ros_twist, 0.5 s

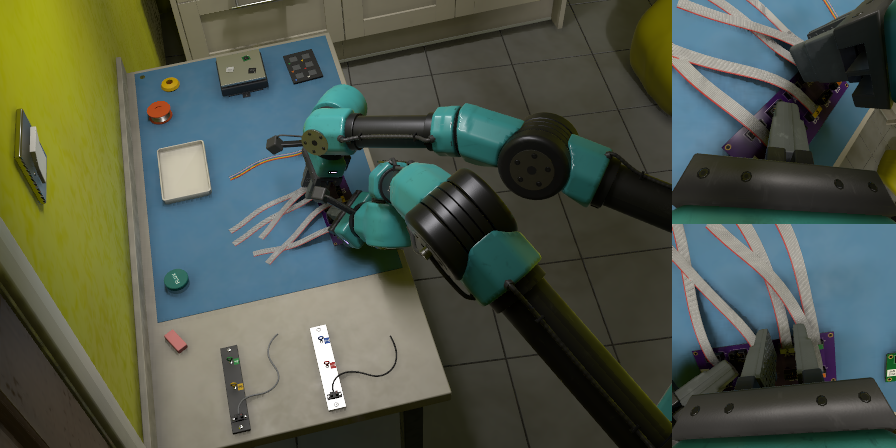R 877 -1 40, 19 30 -93, 84 -54 0, 22. L 800 18 27, 80 -14 -59, 3 -96 27, 0. Camera 83 719 1247, 45 -44 -78, -76 -64 -8

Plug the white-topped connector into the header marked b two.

right_twist: {linear: {x: 0.000, y: 0.000, z: -0.011}, angular: {x: 0.00, y: 0.00, z: 0.00}}
right_gripper: {position: 0.022}
left_twist: {linear: {x: 0.001, y: 0.000, z: -0.005}, angular: {x: 0.00, y: 0.01, z: 0.00}}
left_gripper: {position: 0.000}
